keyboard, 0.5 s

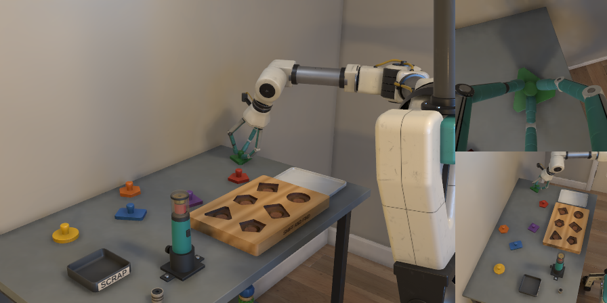R 43 613 1586, -27 87 40, 96 25 11, 18, tips 0 -17 200, 13 7 200, -12 7 200. Base. Camera 1425, 0 36 93, 100 0 0

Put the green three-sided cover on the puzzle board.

> r18 s4 q1 x17 thumb 0 8 -4 index -10 -6 -4 middle 10 -5 -4
